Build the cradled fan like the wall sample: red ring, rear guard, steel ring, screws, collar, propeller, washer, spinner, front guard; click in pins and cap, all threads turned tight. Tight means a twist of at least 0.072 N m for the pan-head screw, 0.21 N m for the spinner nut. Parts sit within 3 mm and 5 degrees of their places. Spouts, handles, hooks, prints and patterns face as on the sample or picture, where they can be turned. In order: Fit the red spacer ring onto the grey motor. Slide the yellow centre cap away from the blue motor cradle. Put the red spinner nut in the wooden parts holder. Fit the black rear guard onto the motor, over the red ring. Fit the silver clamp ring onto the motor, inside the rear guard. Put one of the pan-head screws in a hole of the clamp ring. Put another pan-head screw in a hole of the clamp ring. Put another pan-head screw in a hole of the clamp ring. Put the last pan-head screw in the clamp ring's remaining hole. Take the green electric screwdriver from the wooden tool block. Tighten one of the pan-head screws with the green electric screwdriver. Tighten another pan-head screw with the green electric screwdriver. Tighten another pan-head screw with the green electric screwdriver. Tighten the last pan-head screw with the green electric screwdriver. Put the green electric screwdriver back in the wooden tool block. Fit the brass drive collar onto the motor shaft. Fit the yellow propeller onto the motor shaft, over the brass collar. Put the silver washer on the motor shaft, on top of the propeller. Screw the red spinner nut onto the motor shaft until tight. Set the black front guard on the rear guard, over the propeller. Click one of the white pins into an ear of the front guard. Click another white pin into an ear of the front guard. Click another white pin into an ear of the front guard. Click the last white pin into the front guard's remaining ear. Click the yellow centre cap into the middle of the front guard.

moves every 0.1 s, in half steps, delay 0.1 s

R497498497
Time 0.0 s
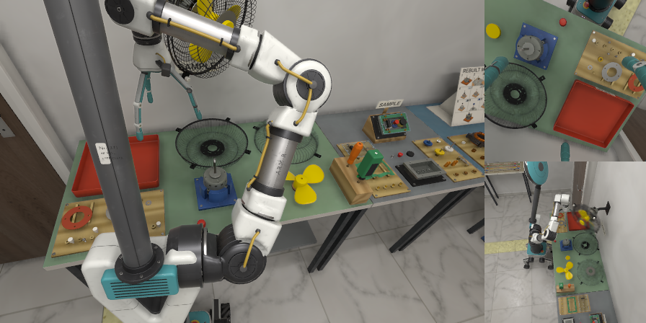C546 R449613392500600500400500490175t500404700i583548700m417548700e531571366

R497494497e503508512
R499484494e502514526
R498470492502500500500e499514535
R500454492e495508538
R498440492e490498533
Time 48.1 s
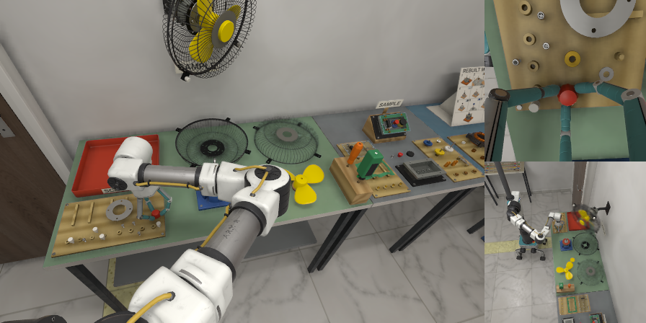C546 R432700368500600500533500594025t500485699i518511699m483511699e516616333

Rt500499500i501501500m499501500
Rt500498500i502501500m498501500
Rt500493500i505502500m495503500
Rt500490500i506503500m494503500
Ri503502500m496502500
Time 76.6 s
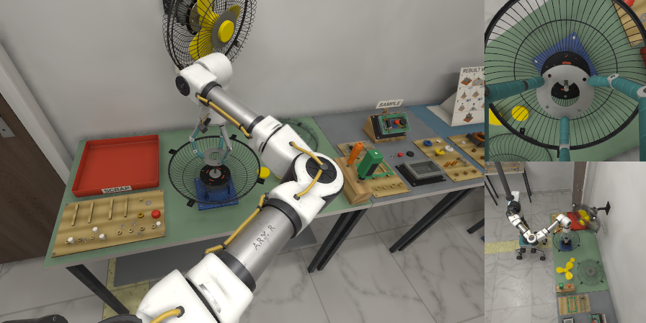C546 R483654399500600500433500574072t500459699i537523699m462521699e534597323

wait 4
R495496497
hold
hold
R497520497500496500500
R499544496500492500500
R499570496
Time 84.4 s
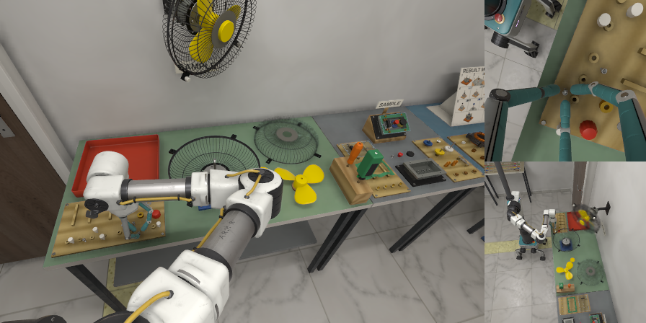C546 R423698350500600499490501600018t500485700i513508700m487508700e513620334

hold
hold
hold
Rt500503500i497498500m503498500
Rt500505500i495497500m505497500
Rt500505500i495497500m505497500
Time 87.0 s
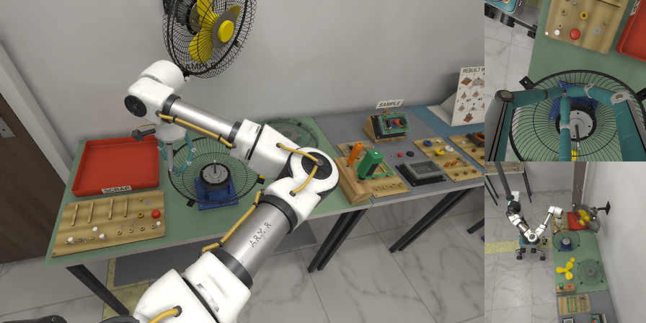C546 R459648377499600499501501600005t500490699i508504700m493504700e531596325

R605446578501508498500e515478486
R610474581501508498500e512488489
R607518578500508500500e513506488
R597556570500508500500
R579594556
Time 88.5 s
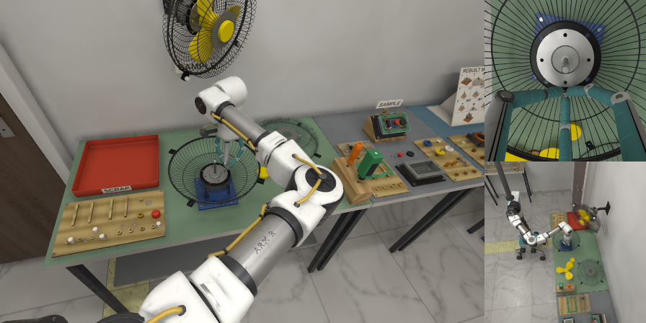C546 R494672403500600499512501599005t500490699i508504700m493504700e535603321

hold
hold
hold
hold
R499494496
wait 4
R486500495t500504499i495496498m505496498
R477502491t500505499
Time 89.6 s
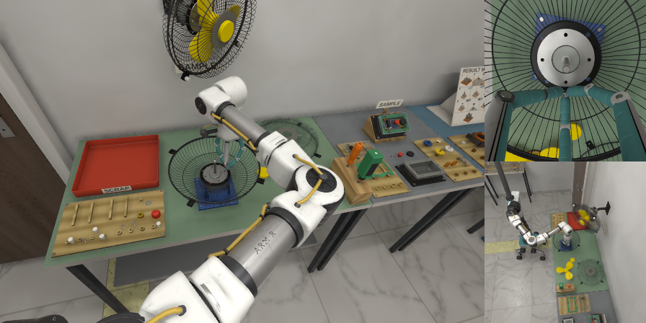C546 R494671403500600500512500599005t500490699i508504700m493504700e536603321

R477504491i494496498
R486504493t500505498
R493506496
R497506497
R497508497
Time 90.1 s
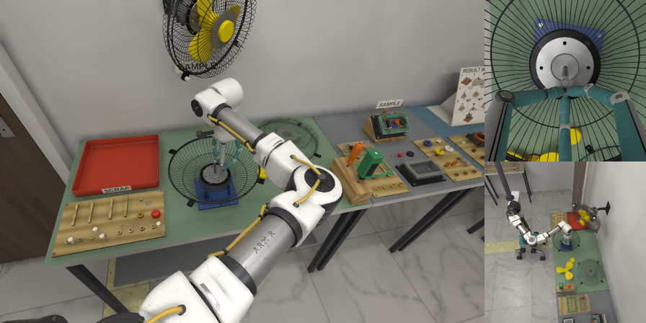C546 R491673402500600500512500599005t500491699i508504700m492504700e535603321

R500506498
R500504498
hold
hold
hold
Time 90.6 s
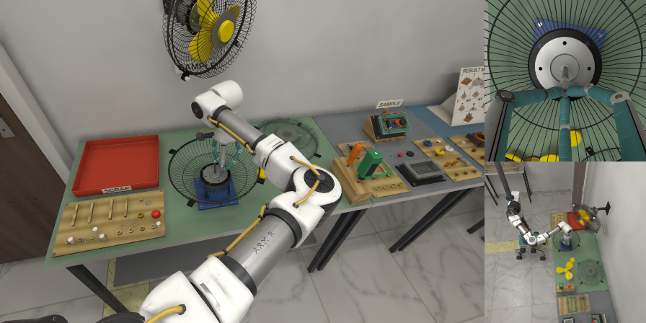C546 R491674402500600500512500599005t500491699i508504700m492504700e535604321

R497500497
R497502497
R497504497
hold
Rt500504499m506497498
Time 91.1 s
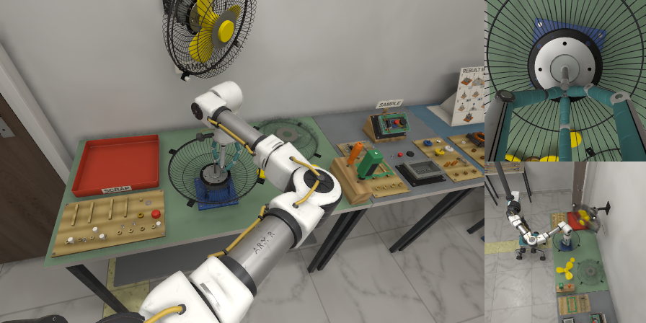C546 R491675402500600500512500599005t500491699i508504700m492504700e535604321

hold
hold
Rt500502499i497498499m503498499
Rt500501500i501500500m500499500
Rt500499500i501501500m499500500
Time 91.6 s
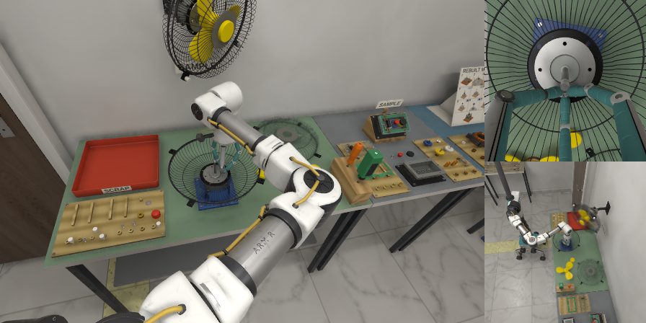C546 R491675402500600500512500599006t500490699i508504700m492504700e535605321

Rt500498500i501501500m498501500
Rt500498500i502501500m498501500
Rt500497500m497501500
Rt500497500i504502500m496502500
hold
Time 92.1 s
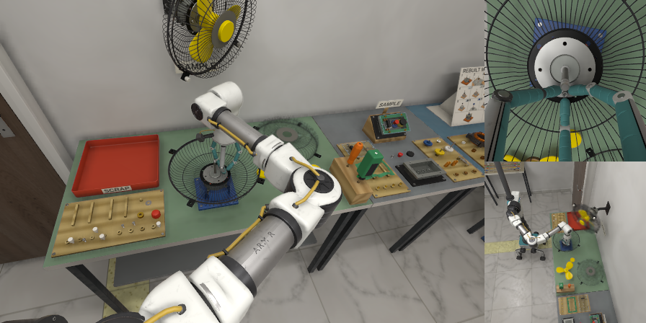C546 R491675402500600500512500599013t500487700i511506700m489506700e535605321

Rt500499500i502501499
hold
R500490498
R500482498
R500468498
R498456499
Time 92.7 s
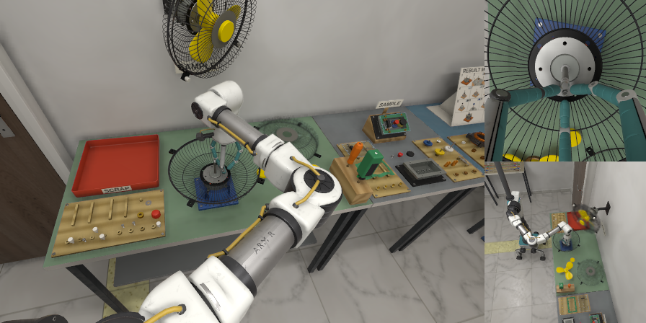C546 R491674402500600500512500599017t500485700i513507699m486507700e535604321

R497456497
R497468497
hold
hold
R498496499
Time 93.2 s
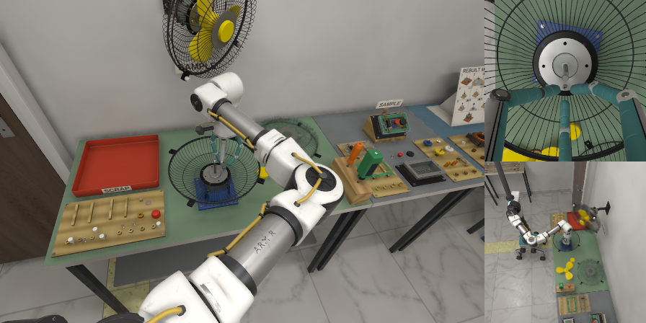C546 R491668402500600500512500599018t500485700i513507699m486507700e535602321

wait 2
R495470497500506500500
R490440492500510500500
R471412483502518500500
R448404468500522498500e495464505
R419418451500526498500e492468508
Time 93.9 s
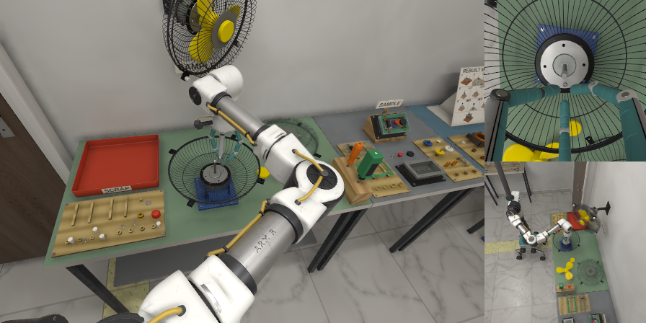C546 R490663402500600500515500599018t500485700i513507699m486507700e535600322

R395442438500526500500e488474511
R381468430500526500500e483490515
R373484425500524500500e476496521
R370498422498524500500
R370506422498524500500
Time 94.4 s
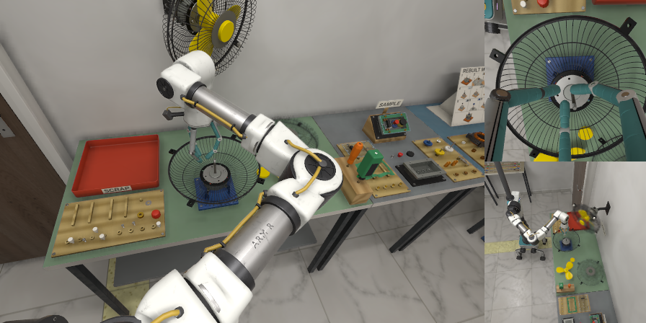C546 R471650391500600501533499594018t500485700i513507699m486507700e532595324

R371518424500524500500
R375530425500524500500
R381550430500524500500
R388566434499524502500e454530530
R397584438499524502500
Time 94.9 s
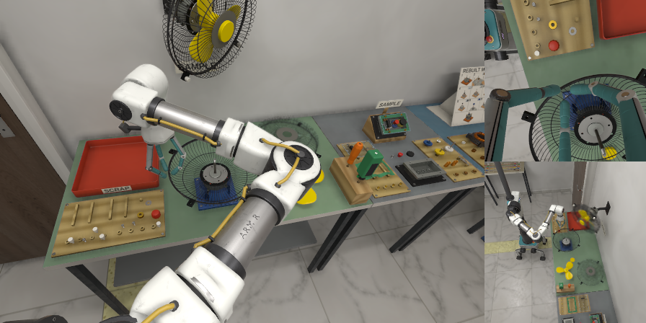C546 R446655376501600500548499588018t500485700i513507699m486507700e524597331

R406596442500524502500
R414606448500524500500
R419610451500524500500
R424606455500522500500
R434596459500518502500
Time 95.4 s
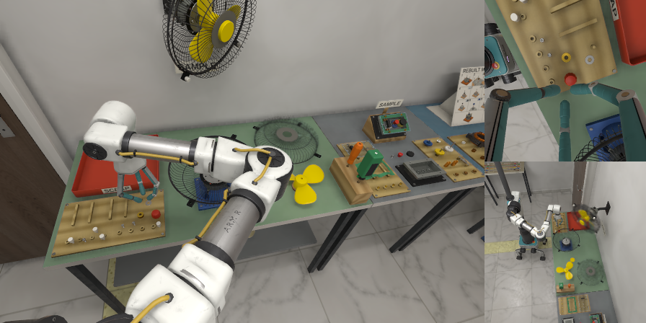C546 R428674365501600500562500579018t500485700i513507699m486507700e514607336

R446580466500514502500
R458562474500512502500e474532505
R473538482e484520502
R485518489
hold
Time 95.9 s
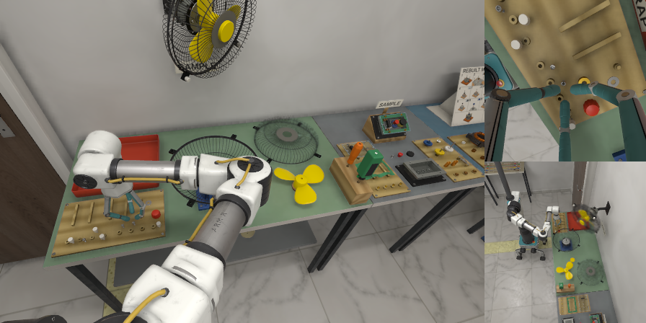C546 R417690359500600499570500572018t500485700i513507699m486507700e506616338

hold
hold
R498518499
R498536499
R498546499
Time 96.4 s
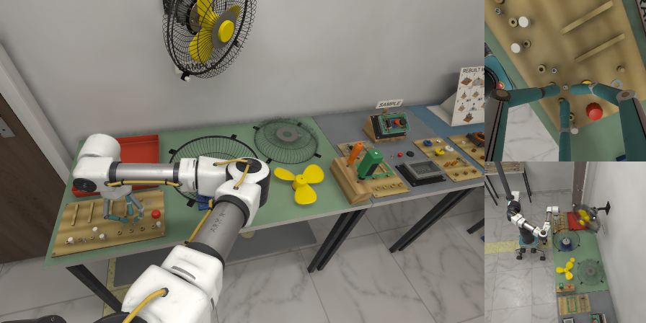C546 R417691359500600500570500571018t500485700i513507699m486507700e506617338

R498542499
hold
R500514498502500500500
hold
hold
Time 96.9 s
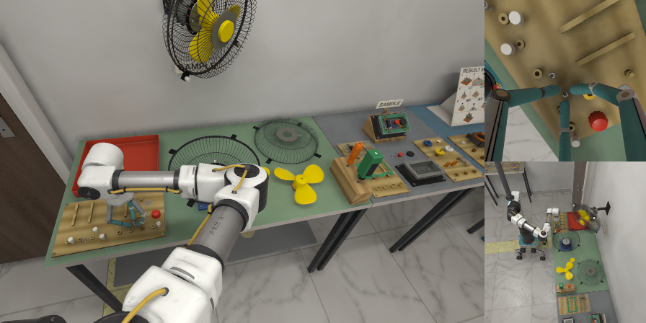C546 R416698359500600500570500571018t500485700i513507699m486507700e505621337

hold
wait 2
Rt500503500i498499500m504498499
Rt500505500i496498500m506497499
Rt500505500
Rt500505500i496498500m504498500
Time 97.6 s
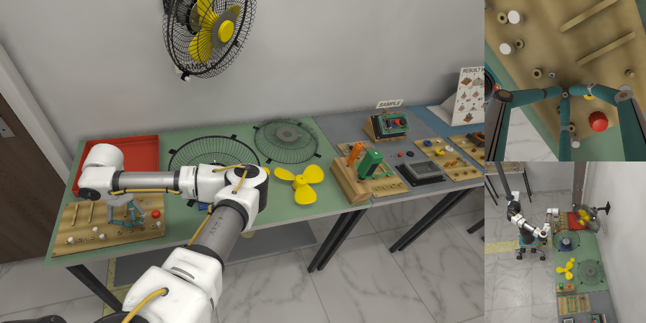C546 R417699359500600500570500571009t500489700i511506699m491505699e505621337

Rt500505500i496498500m504498500
Rt500501499i499499499m501499499
R498494499t500503498i496497498m504498498
R498482499
R500464502i496498499
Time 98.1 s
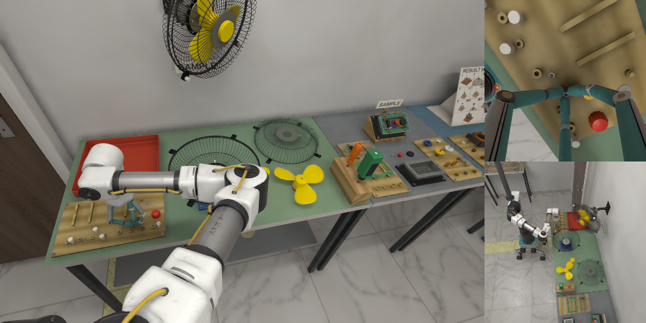C546 R417699359500600500570500571006t500492699i509505699m492504699e505621337

R505442513
R514426529500498500500
R523410550e516446504
R532402566500496498500e517440504
R536394577500496498500e514434505
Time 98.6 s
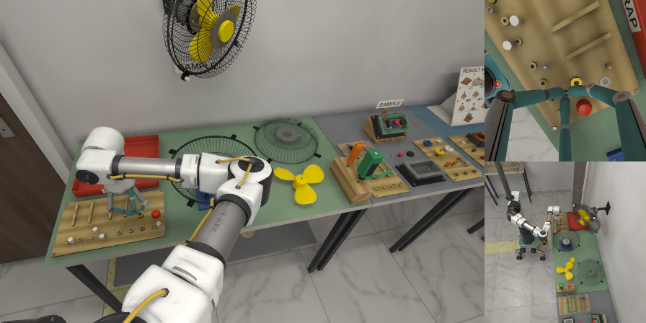C546 R419686364500600500570500572006t500492699i509506699m492504699e507616338

R540392583500494498500
R543392586500494500500
R548398589500494500500
R561412592500494500500
R573430593500494500500
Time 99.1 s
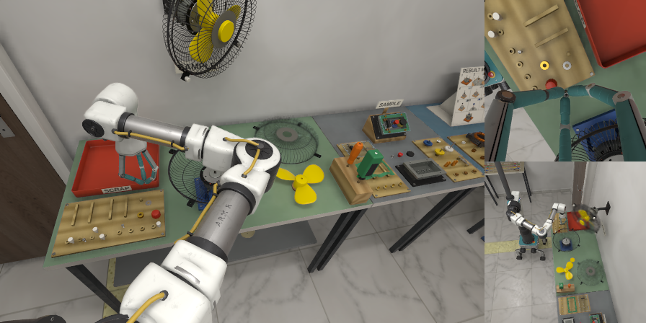C546 R428666381500600500567500574006t500492699i509506699m492504699e509603339

R590456592502494500500
R603480587504494499500
R613502578508496498500t500502500e542500479
R621518568510496498500e551506472
R624532555510496498500e557510467
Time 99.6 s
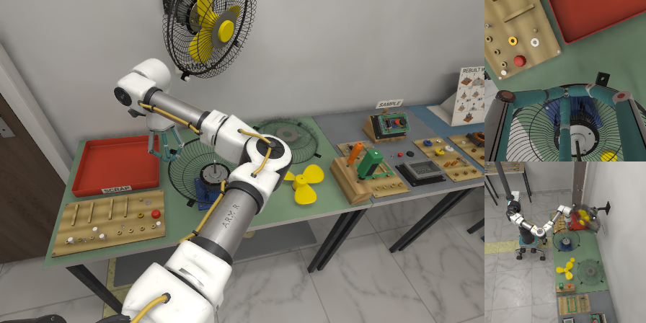C546 R447660399500600501564499577006t500492699i509506699m492504699e513599337

R625542544510494499500e562516461
R616544534504494499500
R605542529498494500500
R585534524494496500500
R567526518490498501500
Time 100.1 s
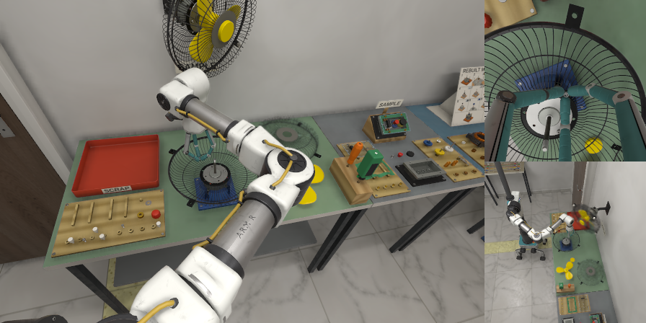C546 R469668408500600504561497580006t500492700i509505699m492504699e523602331

R543518516
R520508505
hold
hold
hold
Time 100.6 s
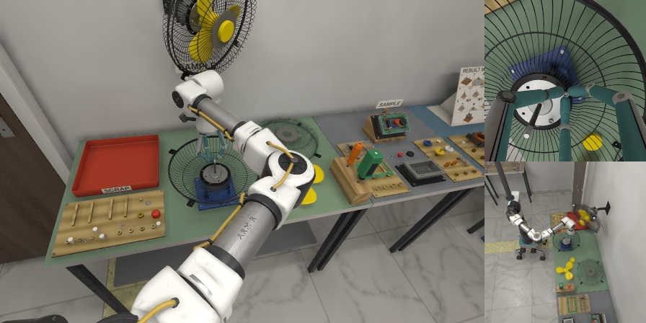C546 R477671410500600500561500580006t500492700i509506699m492504699e524603330

R506500484t500503499i495497498m505499499
R511502470i494496497m506498498
R513504470
R508504482
R502504491i495498498
R497506497
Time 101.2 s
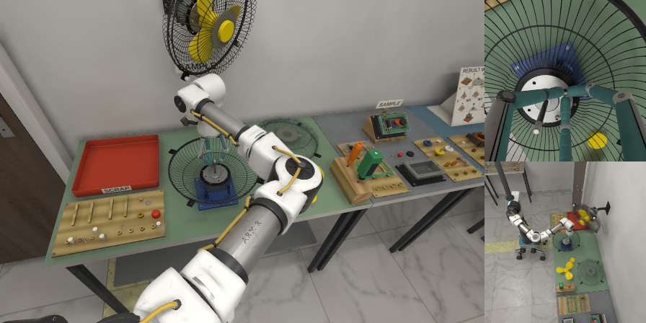C546 R479672407500600500561500580005t500492700i509505699m493505699e527604328

R499506496
R499506496
R500504498
R498502499
hold
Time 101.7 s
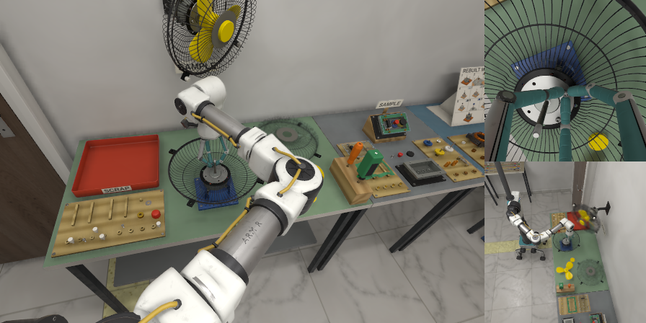C546 R479674407500600500561500580005t500492700i509505699m493504699e528604328

hold
R497494497
R497490497t500504498m504497498
R497488497
R499492496
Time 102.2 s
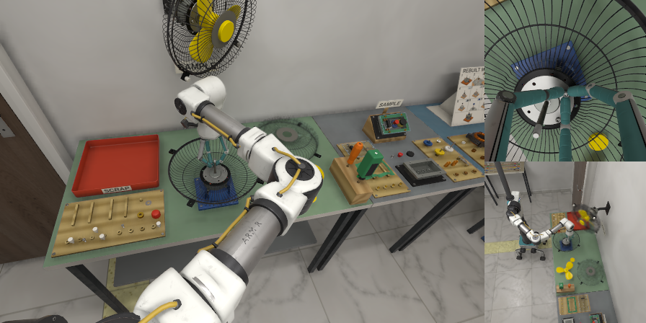C546 R479674407500600500561500580005t500492699i509505699m493504699e527604328

hold
R499498496
R497502497
R498506499
Rt500503499i495496498m506498498
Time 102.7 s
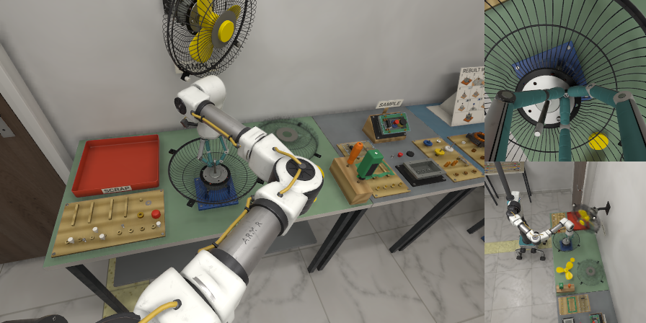C546 R479673406500600500561500580005t500492699i509506699m492504699e528604328

hold
hold
R497498497
hold
hold
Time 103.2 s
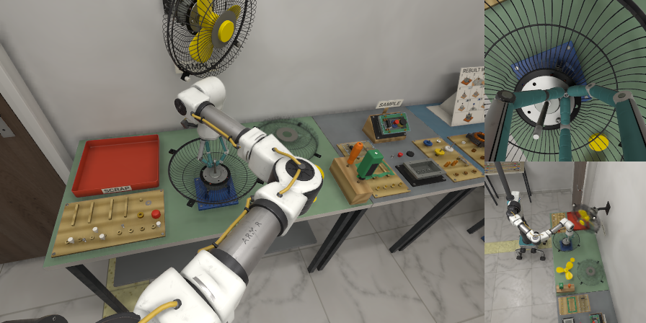C546 R479674406500600500561500580005t500492699i509505699m493504699e527604328

R499500496
R500504498
hold
hold
hold
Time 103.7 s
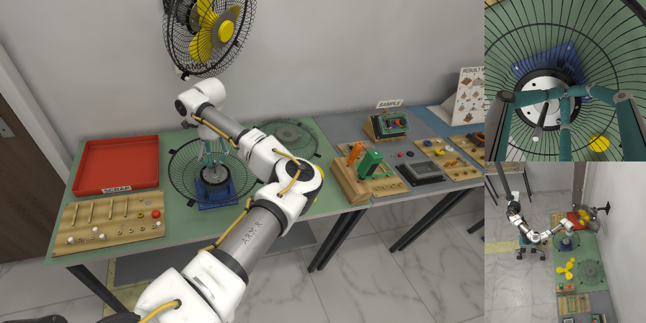C546 R479675406500600500561500580005t500492699i509505699m493504699e528605328

hold
Rt500502500i496498499m504498499
Rt500501500i499499500m501499500
Rt500500499i501500500m499500500
Rt500499500i501500500m499501500
Rt500498500i501501500m498501500
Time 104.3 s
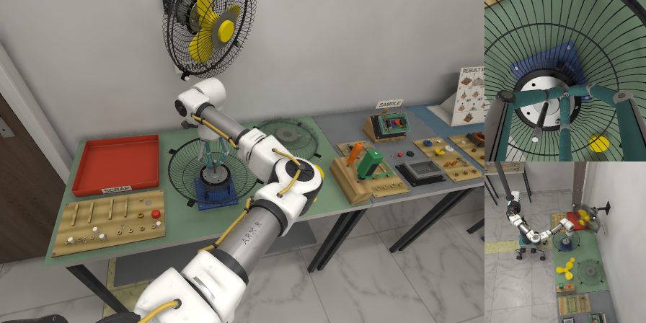C546 R479675406500600500561500580007t500491699i510506699m492504699e528605328

Rt500497500i502501500m498502500
Rt500496500i503502500m497502500
Rt500496500i501501500m497502500
Ri501501500
hold
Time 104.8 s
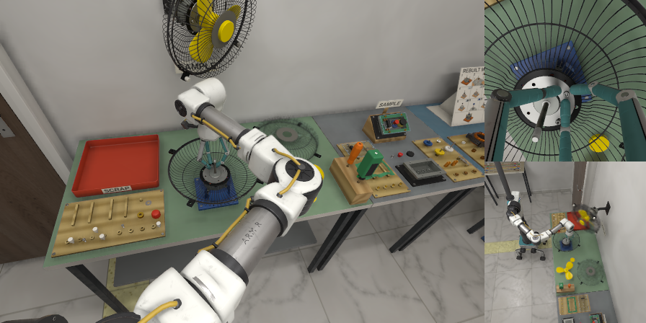C546 R479675406500600500561500580014t500487699i513507699m489507699e527605328

R497496497m499500500
R497488497
R497476497
R500462498e500480502
R499454496
R500462498
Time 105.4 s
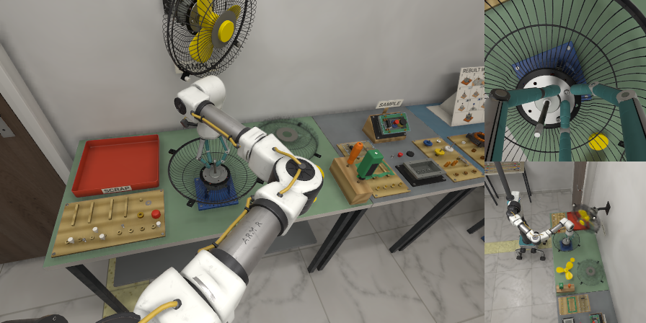C546 R479673406500600500561500580017t500485699i513508699m487508699e528604328

hold
R498488499
hold
hold
hold
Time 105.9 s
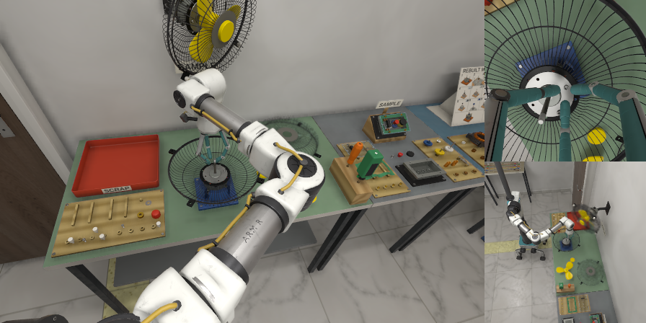C546 R479668406500600500561500580017t500485699i513508699m487508699e528601328

R486476487502492500500
R471454476506484500500
R454428464509474502500
R440416453511468501500
R423418443506462500500
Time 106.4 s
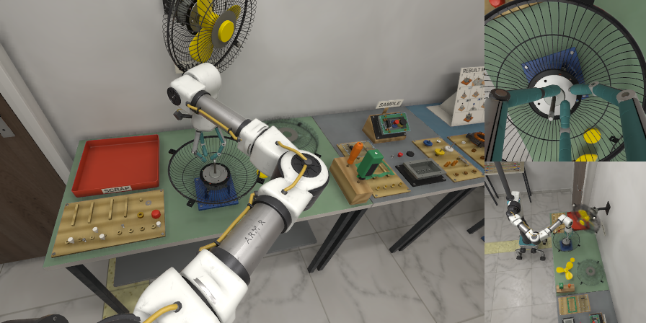C546 R475661403499600503553498585017t500485699i513508699m487508699e529600327

R408432433504458499500
R396458426497456497500e476480519
R389484423493456496500
R389512423491458496500
R391536423491458496500
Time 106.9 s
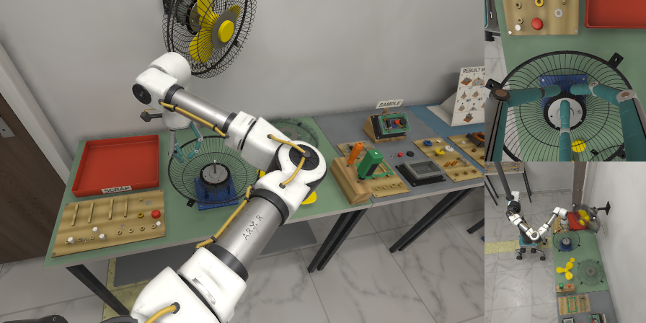C546 R459651392499600504530496595017t500485699i513508699m487508699e527595329

R399556427493460498500
R403570430496460499500
R406578431498460500500
R406582433500460502500e462538520
R406582433500460502500e461542518
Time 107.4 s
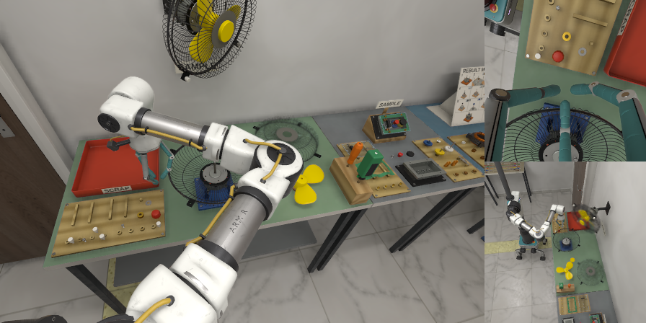C546 R437664377501600500500500600017t500485699i513508699m487508699e518600334

R408584433500460502500e454542520
R408584433500460500500
R411582434500460500500
R416576439500462500500
R426566445500466500500
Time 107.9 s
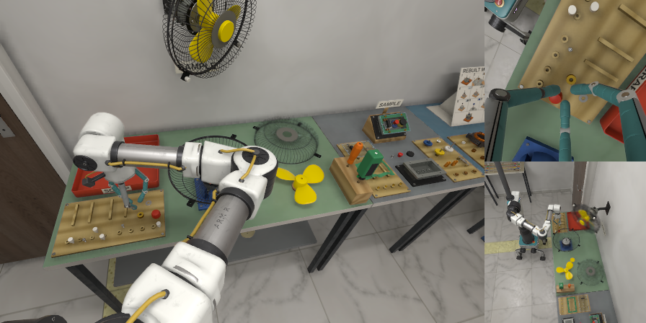C546 R419681364501600500473500596017t500485699i513508699m487508699e508609339

R439554454500472502500
R452542465500480502500
R469526477
R482512488500494500500
hold
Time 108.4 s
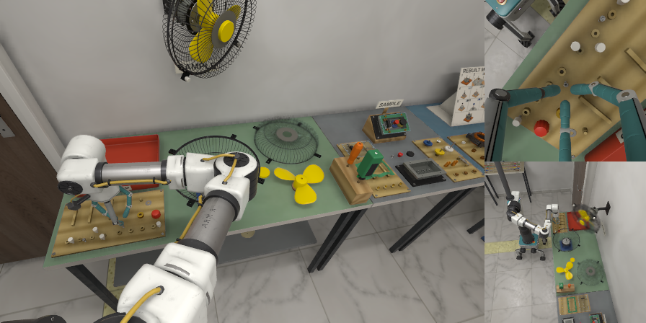C546 R409690357500600501458500591017t500485699i513508699m487508699e499616341

R497500497
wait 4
R500498498
hold
hold
R500518498
R500536498
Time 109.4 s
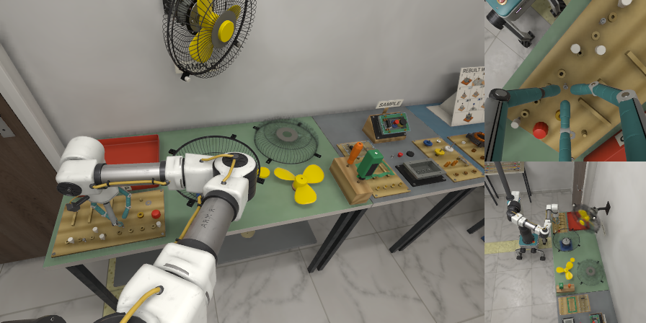C546 R408691356500600500457500590017t500485699i513508699m487508699e499616341

R500546498
R498542499
R498528499
hold
hold
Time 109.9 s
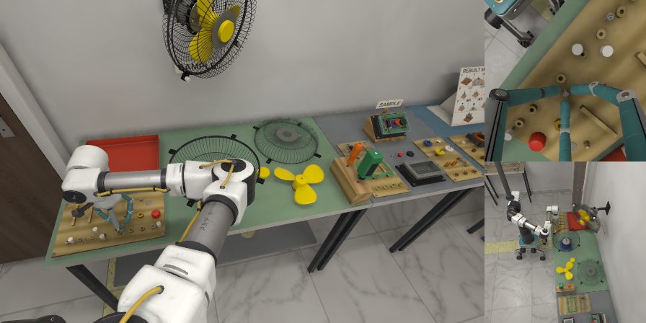C546 R408698356500600500457500590017t500485699i513508699m487508699e498620340

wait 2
Rt500502500i498499500m502499500
Rt500504500i496498500m504498500
Ri496498500m504498500
Rt500504500i496498500m504498500
Rt500504500i496498500m504498500
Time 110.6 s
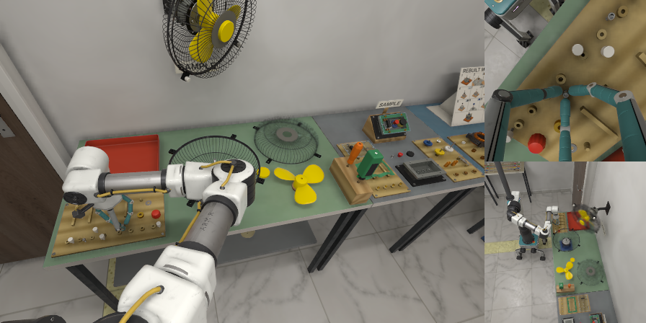C546 R408699356500600500457500590010t500489699i510506699m490506699e498620340

Rt500504500i496497500m504497500
Rt500501499i497498498m504498498
Rt500502499i496497498m504497498
R500496498i496498498m504498498
R500482498i497498499m503498499
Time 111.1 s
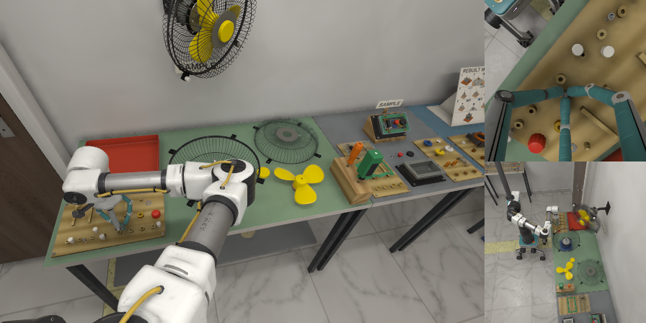C546 R408699356500600500457500590006t500490699i508505699m492504699e498620340

R504464499
R516442504e521464501
R532426510e534454497
R550410518e552442493
R568400524
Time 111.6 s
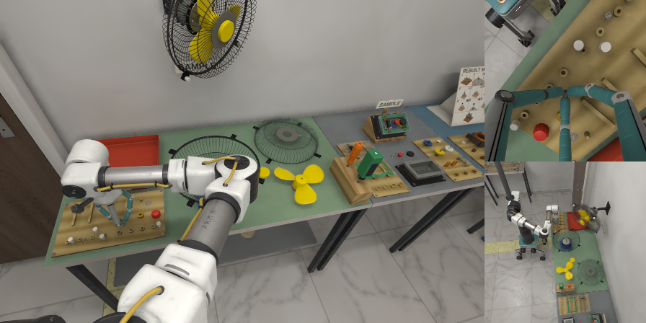C546 R411692357500600501457499590006t500490699i508505699m492504700e501616340

R580394529498502500500
R587390531
R591392532
R596398535500502498500
R605414539
